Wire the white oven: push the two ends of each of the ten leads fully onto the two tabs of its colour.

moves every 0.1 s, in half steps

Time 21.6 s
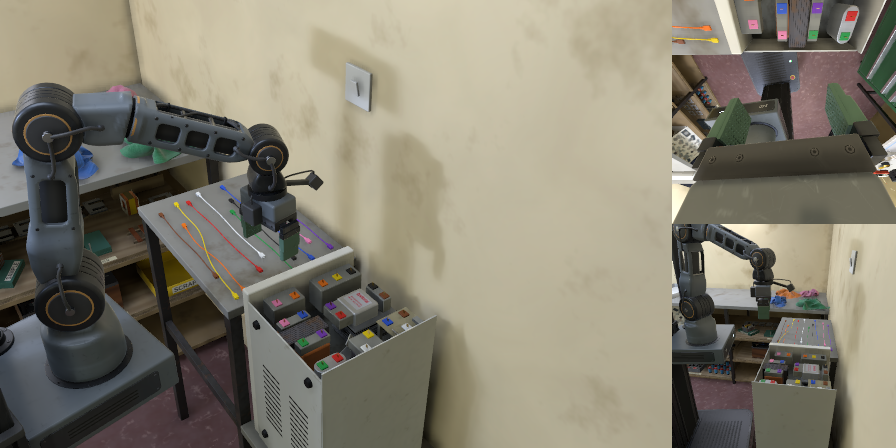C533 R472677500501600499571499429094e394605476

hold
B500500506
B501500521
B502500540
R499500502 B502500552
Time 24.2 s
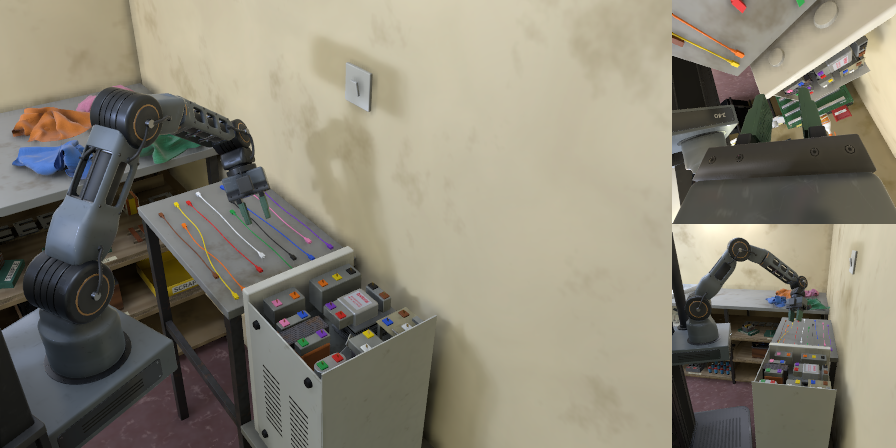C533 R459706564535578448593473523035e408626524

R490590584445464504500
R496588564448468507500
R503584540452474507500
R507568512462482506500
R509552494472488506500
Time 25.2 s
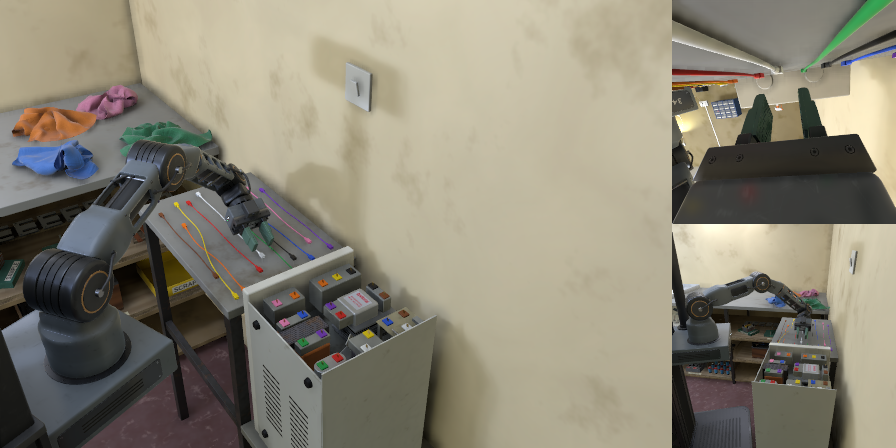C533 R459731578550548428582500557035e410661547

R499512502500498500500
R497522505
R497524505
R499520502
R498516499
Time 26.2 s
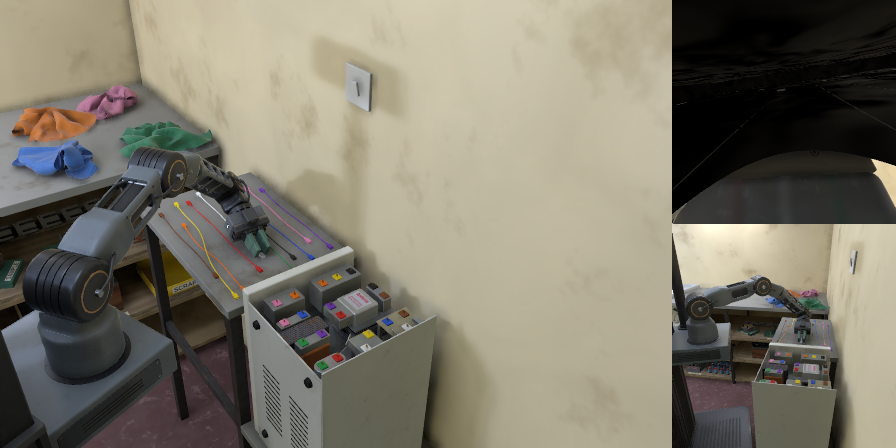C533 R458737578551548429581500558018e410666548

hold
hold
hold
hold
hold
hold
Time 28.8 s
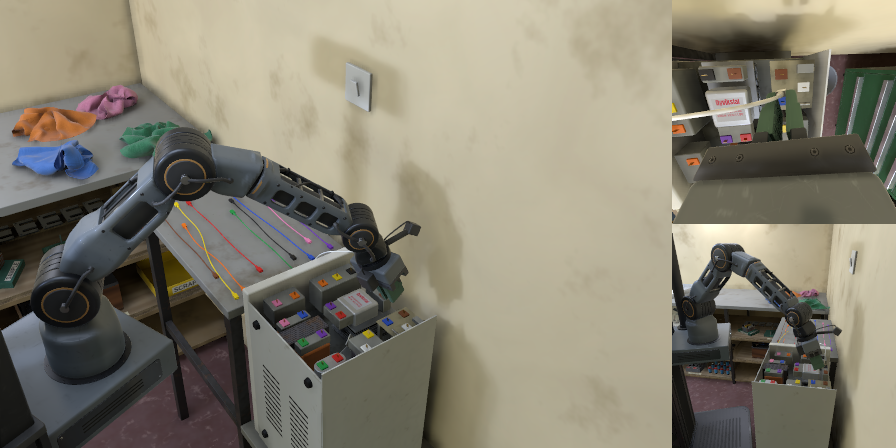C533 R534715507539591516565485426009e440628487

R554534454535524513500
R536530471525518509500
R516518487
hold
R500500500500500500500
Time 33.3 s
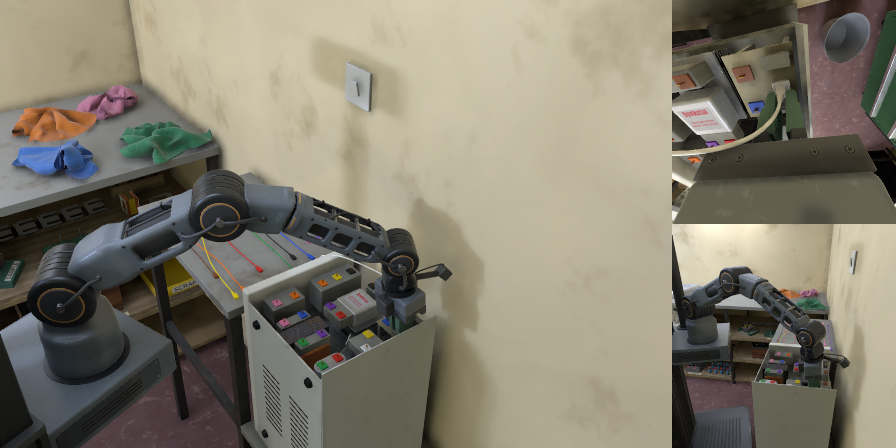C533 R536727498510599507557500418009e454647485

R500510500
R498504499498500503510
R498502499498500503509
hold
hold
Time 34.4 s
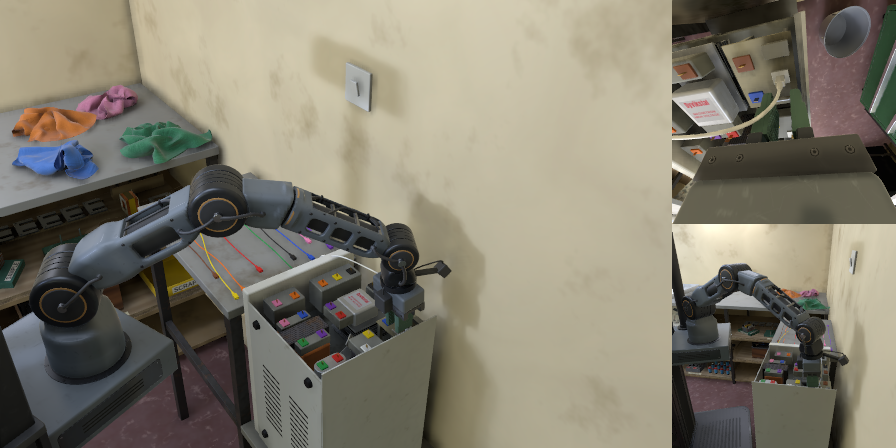C533 R534723497509599506557500418018e451643484

R472402491
R464420536
R453452586
R448482619
R446498627
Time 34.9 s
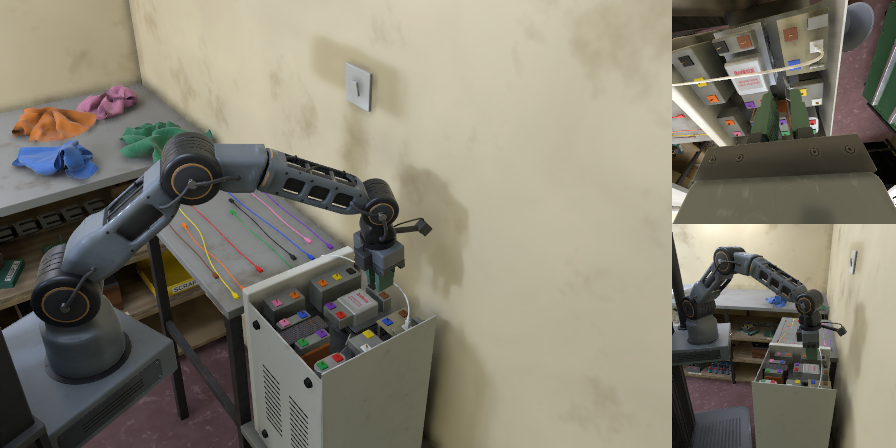C533 R523706511509599506557500418018e441630489

R445506629
R444506626
R449504617499500502500
R457502603
R465502582
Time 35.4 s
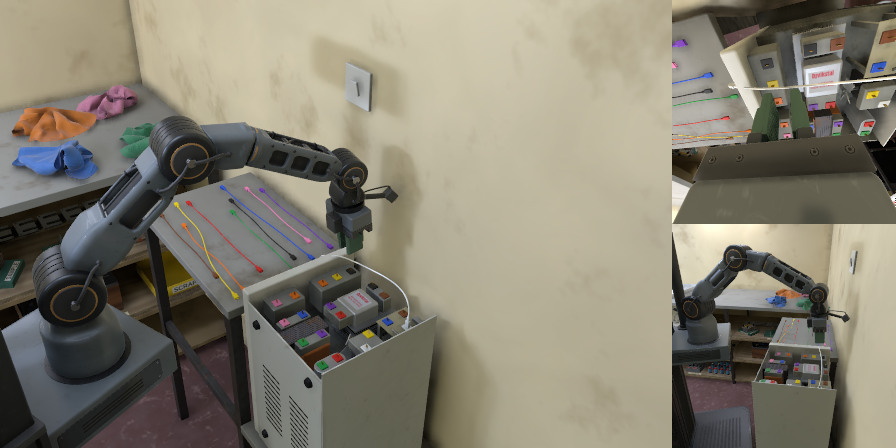C533 R510707543508600505557500418018e435630503

R474504557
R488502530
hold
hold
hold
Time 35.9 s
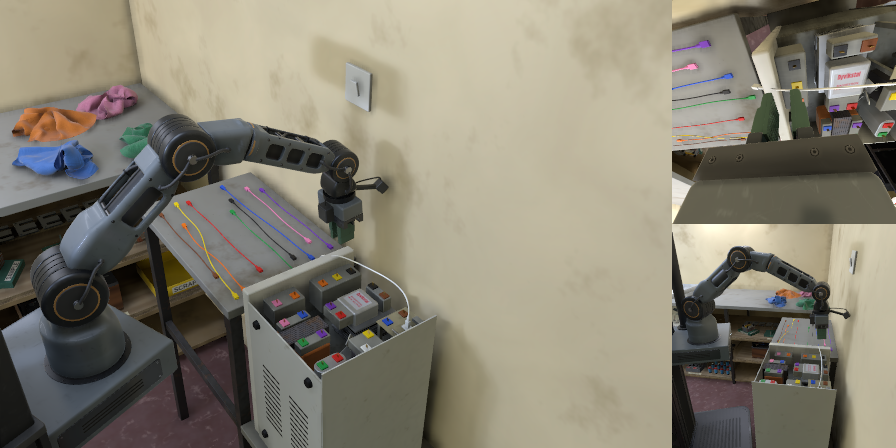C533 R507707550508600506557500418018e434630506

hold
R500492500502510504520
R495484504505524508500
R488482514507540512500
R478486526507552514500
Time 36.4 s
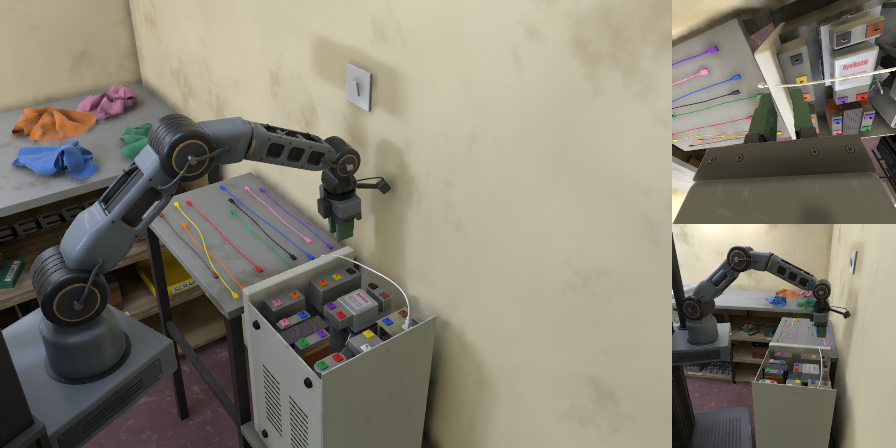C533 R505705552504600508543505410027e434630506

R471488534508562517500
R470488535508566520500
R470490535506566520500
R470498535504566524500
R473510535502566525500
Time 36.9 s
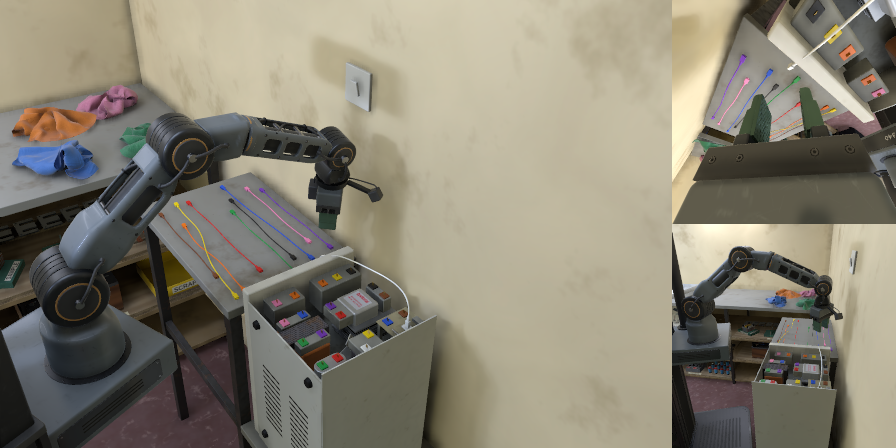C533 R498703561493599514484513402038e433631509

R475522531501566524500
R480534523498564525500
R486540515498564525500
R493542507498560525500
R498538503497554522500
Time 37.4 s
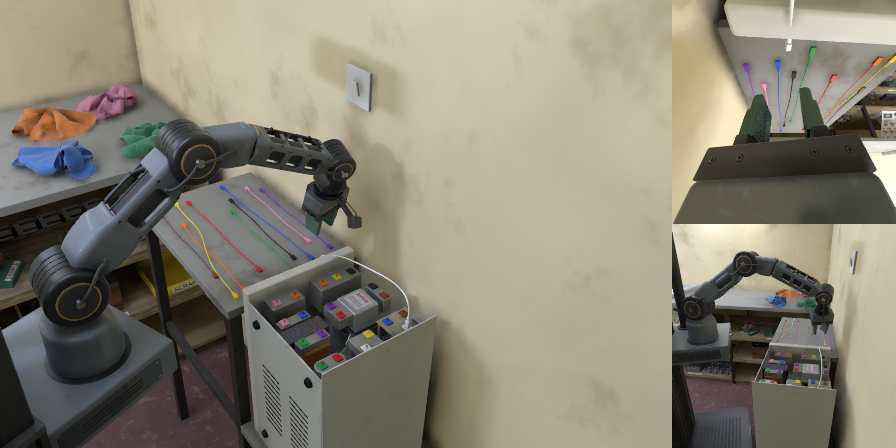C533 R493711566481596521430502428038e436635511

R499530502495540518500
R499522502497528512500
R499512502498514506500
hold
hold
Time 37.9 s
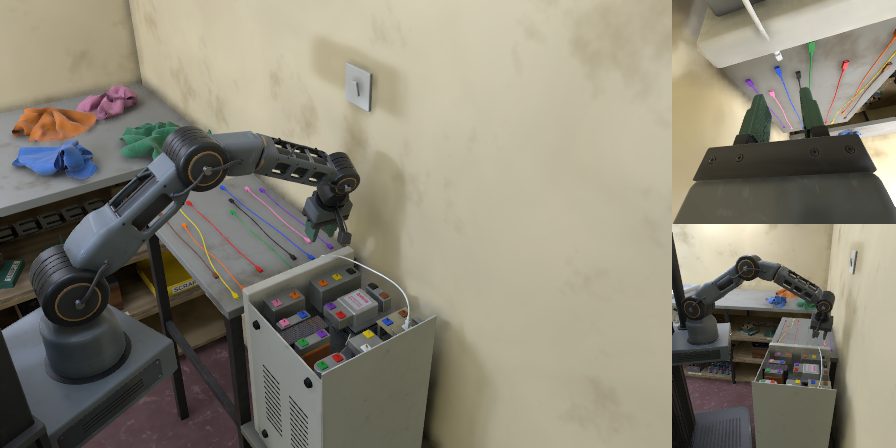C533 R493716567477594524416493446038e438639512

R498500499500500500500
hold
R500500500
R503502499500500500480
R502518494500498500500
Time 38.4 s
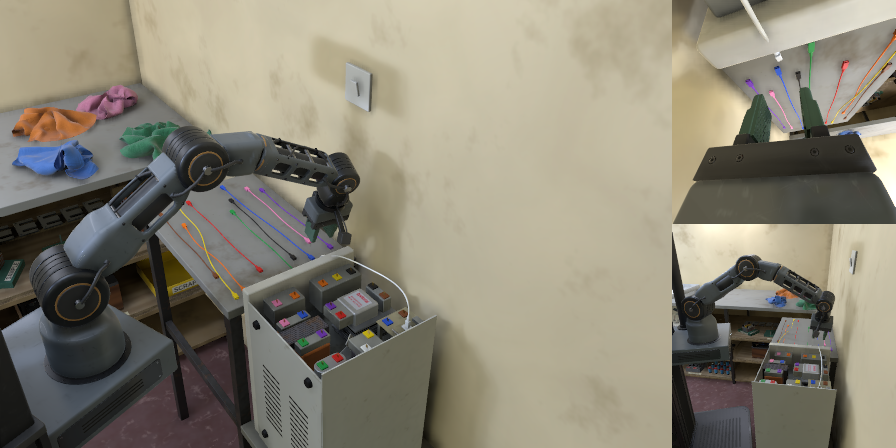C533 R493717566477594524416493446038e439639511

R503536488501498498500
R504542486501498498500
R506536487501498498500
R504526491
R503520492
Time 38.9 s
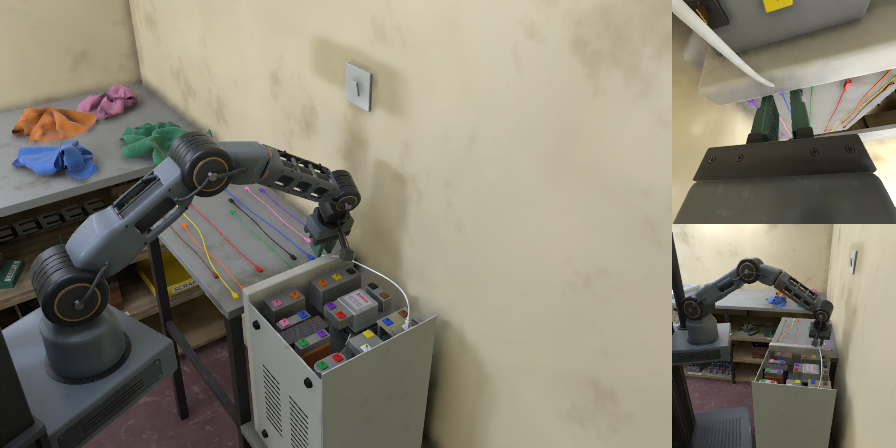C533 R494726563478594524417495444018e441641511

hold
R501504498
hold
R500500500500500500482
hold
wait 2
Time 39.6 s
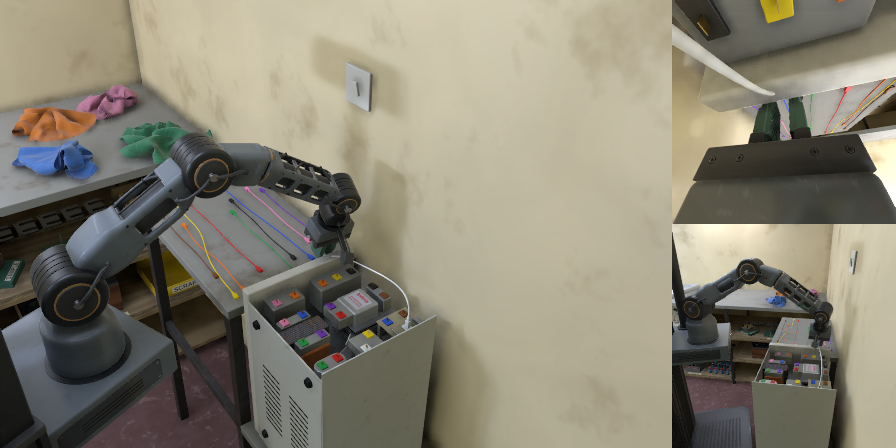C533 R494727563478594524417495444010e441642511

hold
hold
hold
hold
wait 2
R501474498
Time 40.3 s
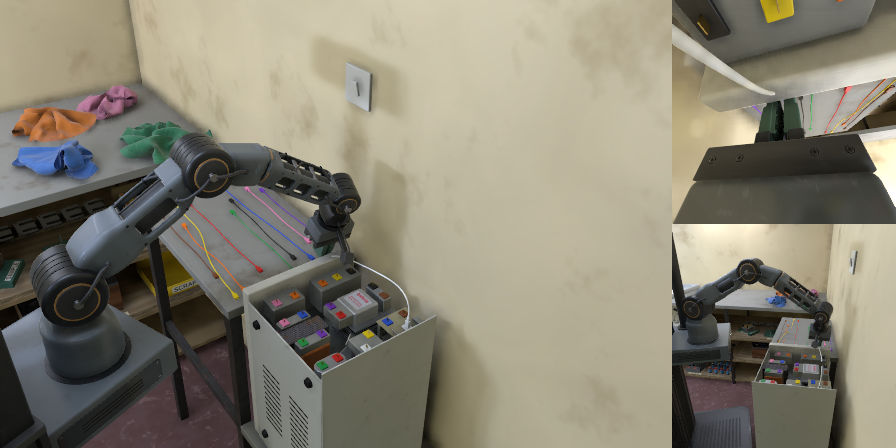C533 R494727563478594524417495444005e441642511

R505450492498500499500
R512438463493500493500
R522444430486498488500
R530464400481498485500
R537484381476498482500
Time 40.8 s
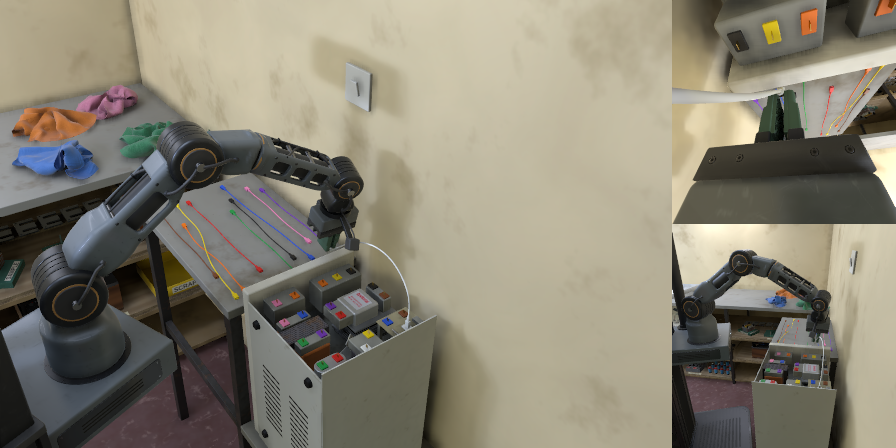C533 R498714550485597516417496444005e437633505

R541492372474498481500
R542492370473498480500
R542492370474498478500
R542492370474498478500
R540492369474498481500
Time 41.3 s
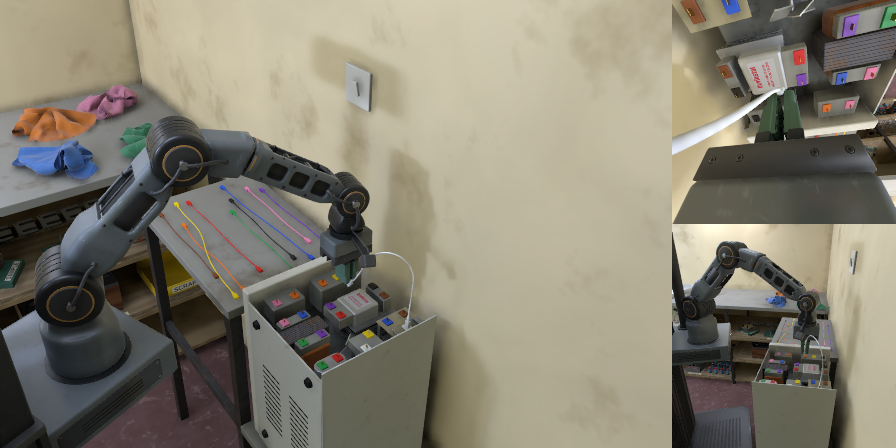C533 R509712516503600493417499444005e435626494

R540496373474498481500
R537516385474498481500
R531536401476500482500
R523544429481500485500
R515540455488498490500
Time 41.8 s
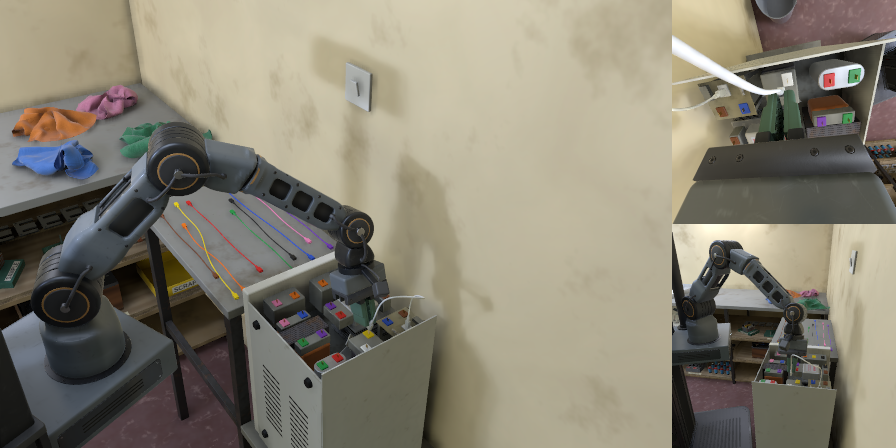C533 R518717488518595473418500443005e437626487

R506526480
R502510494497500498500
hold
hold
hold
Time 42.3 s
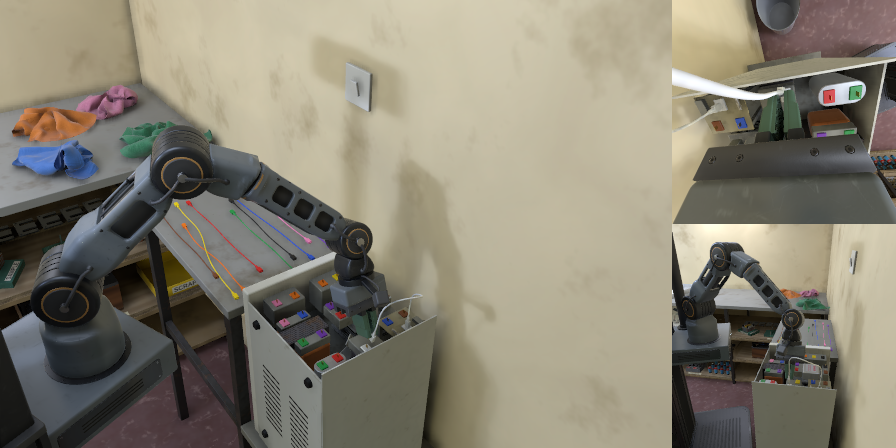C533 R518720485521593470418500443005e439627487

hold
R497510505
R493520510
R492524512
R495520508
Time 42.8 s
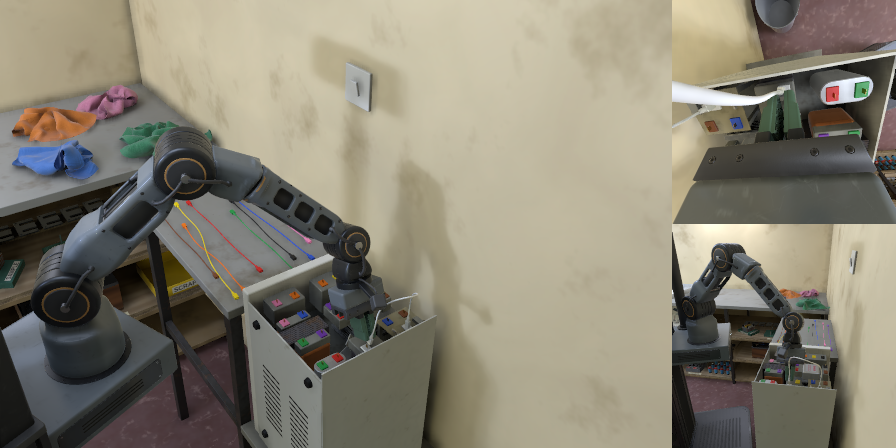C533 R517724487521593470418500443005e439628488

R497516505
R499512502
R498508503
R497504505
R493502507
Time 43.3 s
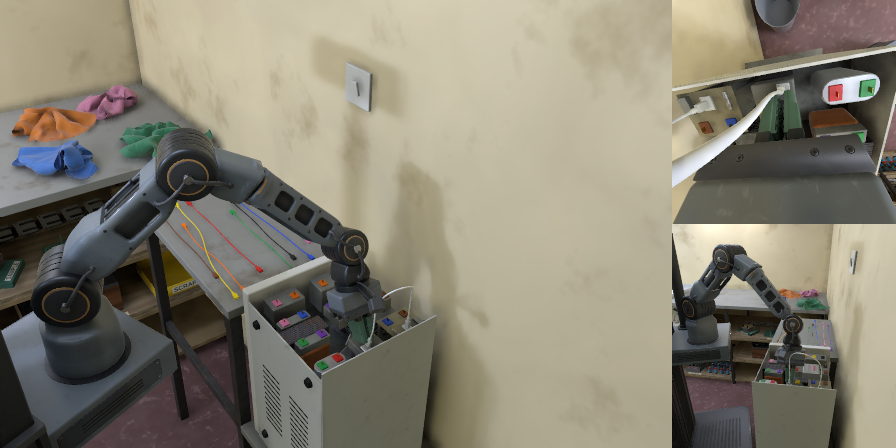C533 R517726488521593470418500443006e440629488

R493502507
hold
R496502507
hold
hold
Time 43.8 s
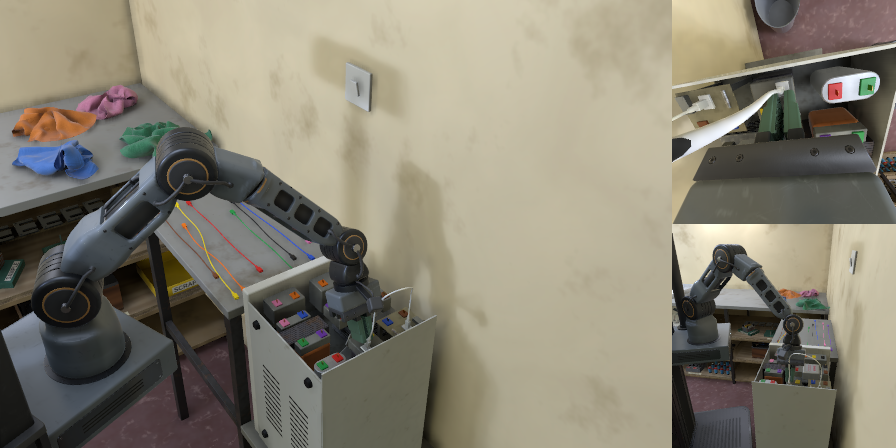C533 R516726488521593470418500443005e440629489

hold
hold
R496500507505500503508
R496500507508500505500
R495500508508500505500
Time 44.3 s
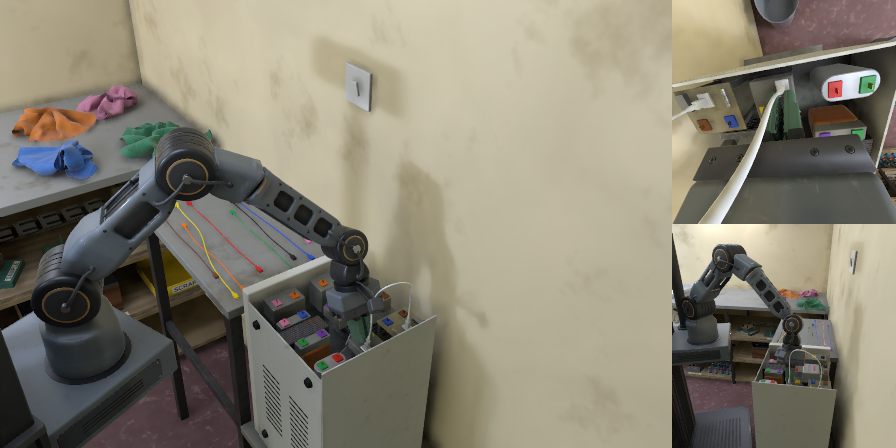C533 R516726489519594472418500443006e440629488

R495502508508500505500
R497502505505500503508
hold
hold
hold
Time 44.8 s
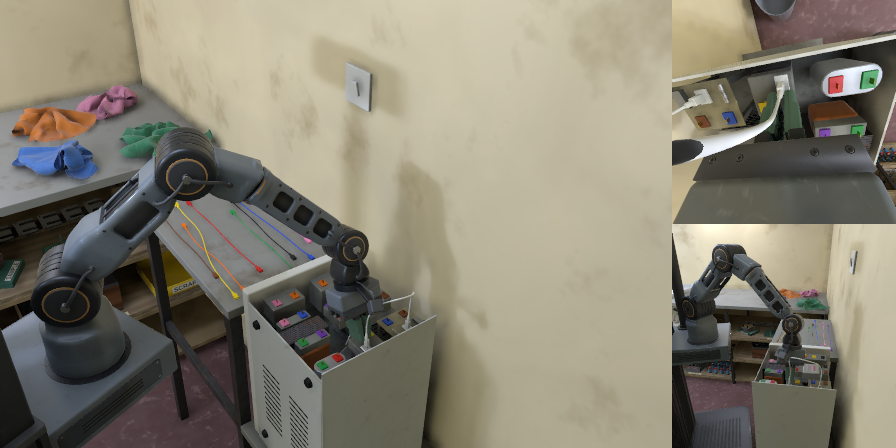C533 R515726490518595475418500443006e440629488

R500500500
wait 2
R501500498510500507490
R503500499517500511500
R503506499513500509500
R501514498
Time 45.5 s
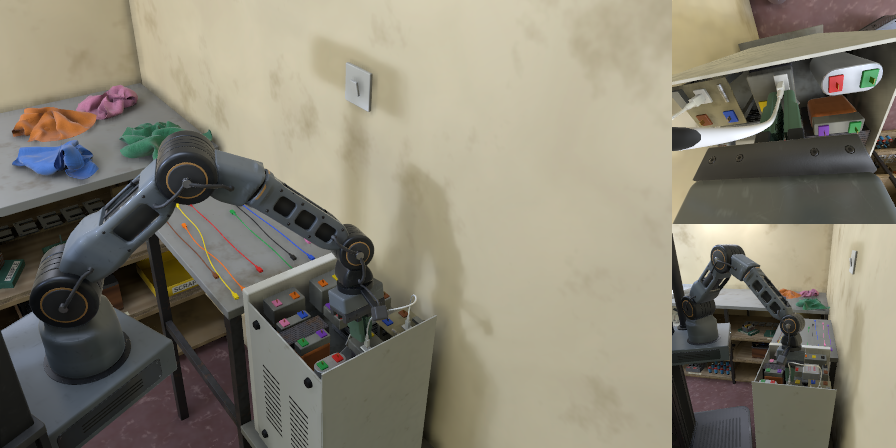C533 R515726490512598483418500443005e441629486

R502522497
R502526497
R501526498
R501530498
hold
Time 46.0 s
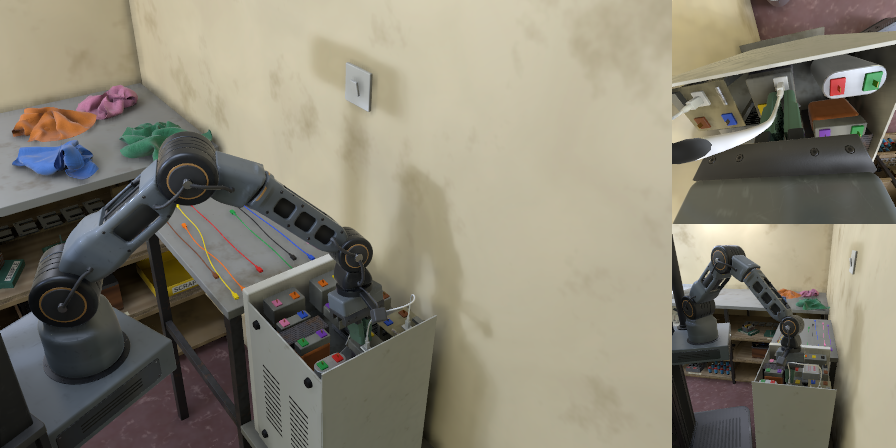C533 R515727489514597482418501443006e441630486

R501530498
hold
hold
R500532500
R500534500
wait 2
R500526500
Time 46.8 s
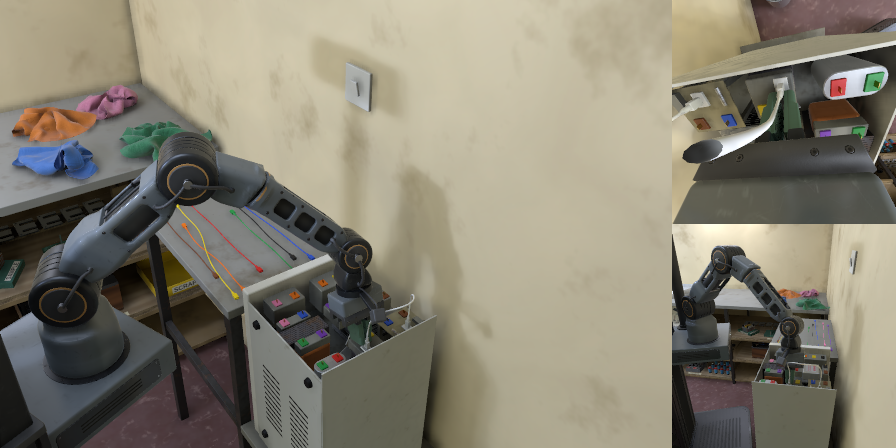C533 R516728489514597482418501443005e442630486

R500518500
R500510500
R500502500502500504513
hold
R499502502
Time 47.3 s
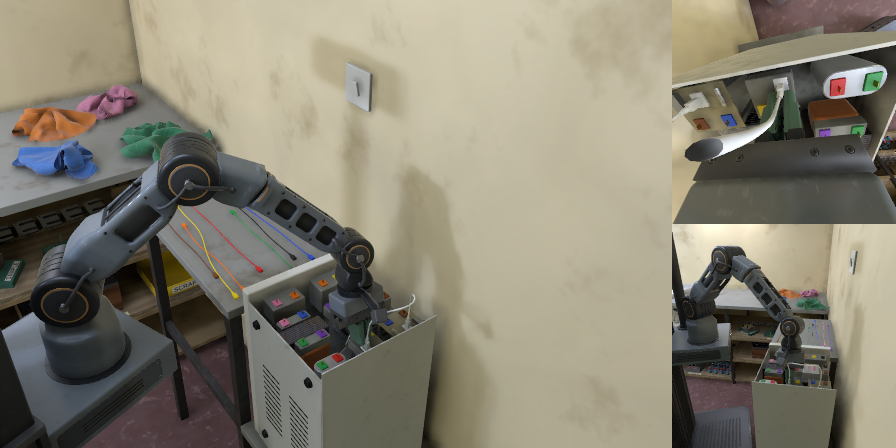C533 R515727489513598482418500443005e441630486

hold
hold
hold
R499496502
R492482512
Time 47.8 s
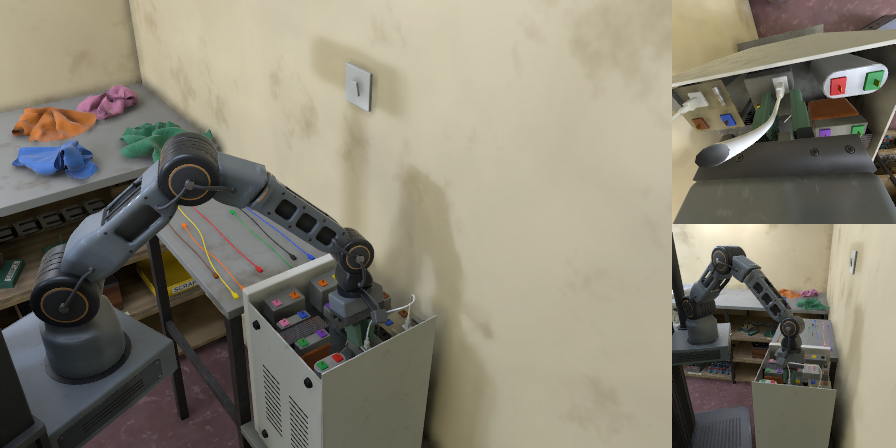C533 R515727490512598483418500443018e441630486

R486464525
R492436531
R505414529498500499500
R525400521493498496500
R543402511490500493500
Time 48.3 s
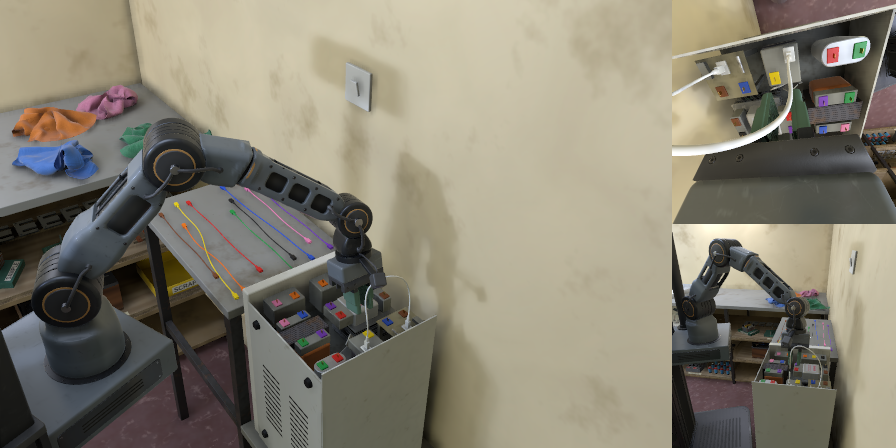C533 R516709496514597481418500443018e435624488

R562424486492500495500
R574452460493500496500
R579492437
R574524427
R563550429
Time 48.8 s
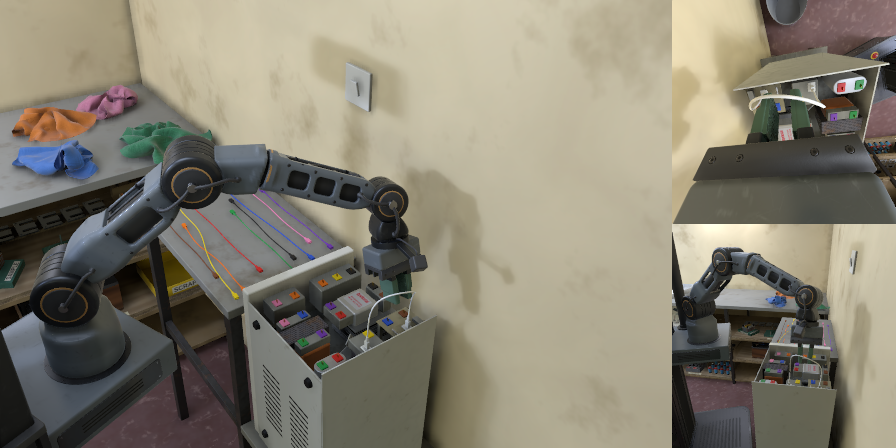C533 R534700485517596476418500443018e444633485

R549558439
R533556457
R519544474
R509526487
hold
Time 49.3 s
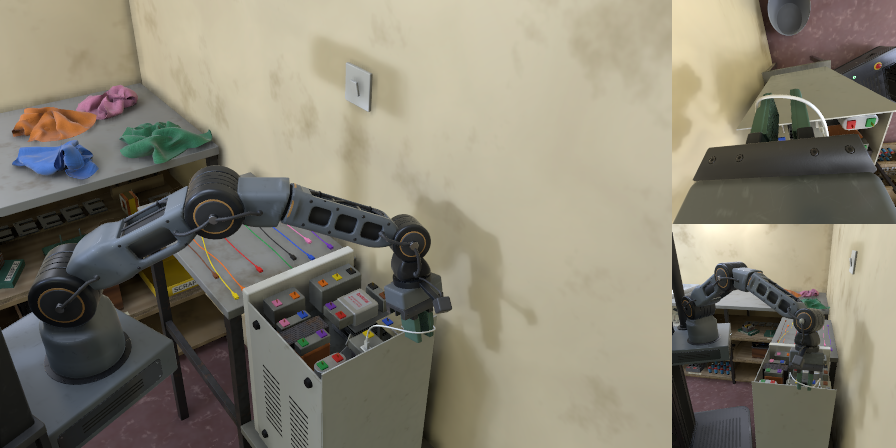C533 R542712475517596476418500443018e452643481

hold
hold
R489482517500500500516
R475464534
R460444557497494501500
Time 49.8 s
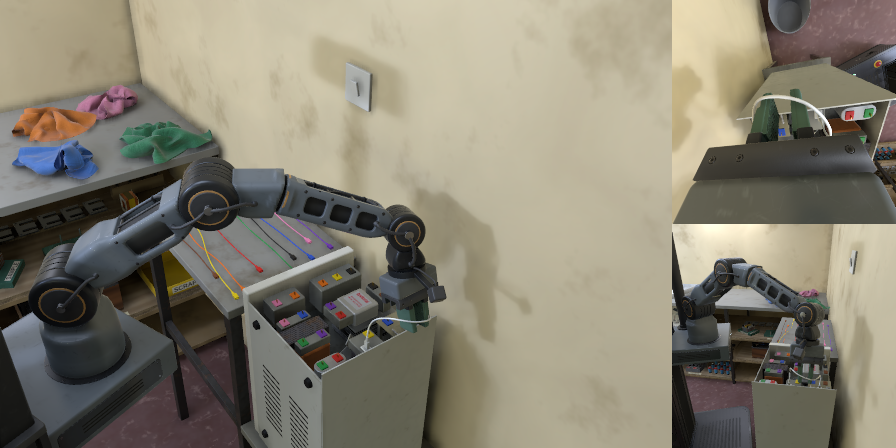C533 R538707480517596476418500442018e450640483

R447440573494486501500
R439458587488468504500
R432482589480450508500
R429502583473438511500
R424508572471436512500
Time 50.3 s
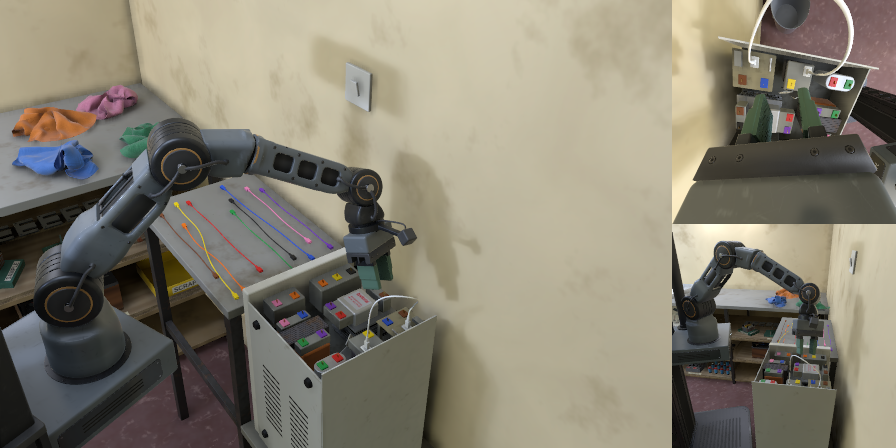C533 R521701502523592468447484416034e436626492

R418512563470438514500
R414514558470440516500
R412516555469440518500
R410516553468440520500
R410516553465442520500
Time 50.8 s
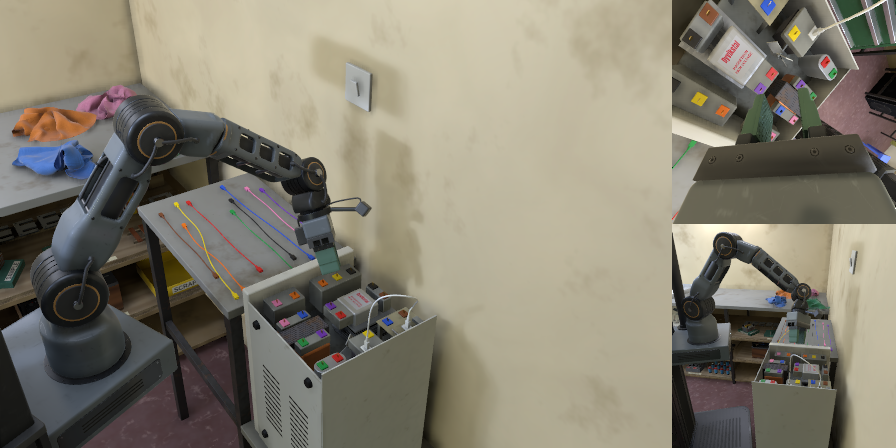C533 R498704517531585457503454411034e423619499

R412516555464444522500
R412516555465444525500
R412516555464446526500
R412516555463448528500
R412518555461448530500
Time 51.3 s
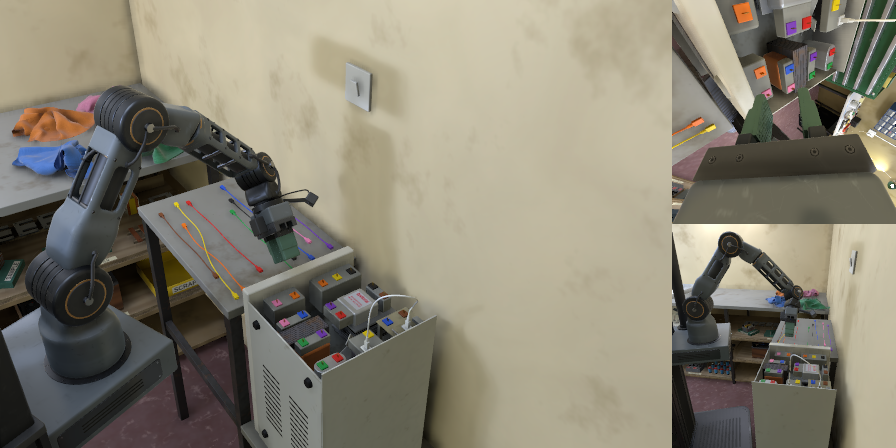C533 R475709532537576446554435446034e414618508

R412520555461450530500
R413522553460452529500
R414524554459452530500
R414526554459454533500
R414528554458456535500
